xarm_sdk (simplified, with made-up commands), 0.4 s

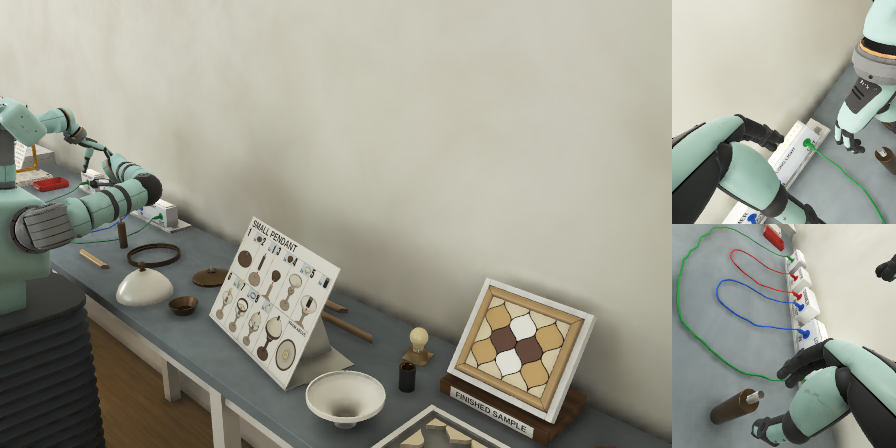R 457 216 140, 0 0 -100, 50 86 0, 46, tips 13 10 105, 18 69 105, 3 69 105. L 441 314 271, 0 0 -100, -99 17 0, 81, tips 13 10 103, 18 -89 104, 3 -90 105. Base. Camera -415 -1763 845, 65 68 -35, 72 -69 0
right.set_servo_cartesian([456.6, 215.6, 139.9, -179.9, -0.2, 149.8])
right.set_gripper_position(485)
right.move_thumb(12.6, 10.1, 104.7)
right.move_index(17.7, 68.8, 105.2)
right.move_middle(3.5, 68.6, 104.8)
left.set_servo_cartesian([441.2, 313.9, 271.4, -179.8, -0.1, -99.9])
left.set_gripper_position(850)
left.move_thumb(12.7, 10.3, 103.3)
left.move_index(17.8, -89.0, 104.3)
left.move_middle(3.4, -89.5, 105.2)
base.move(0.0, 0.0, 0.0)

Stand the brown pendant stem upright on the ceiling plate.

right.set_servo_cartesian([453.5, 225.2, 140.2, -180.2, 0.4, 150.4])
right.set_gripper_position(482)
right.move_thumb(13.2, 10.2, 104.1)
right.move_index(17.7, 68.9, 105.2)
right.move_middle(3.5, 68.8, 104.9)
left.set_servo_cartesian([441.0, 314.9, 271.3, -179.8, -0.2, -99.9])
base.move(0.0, -0.1, 0.0)
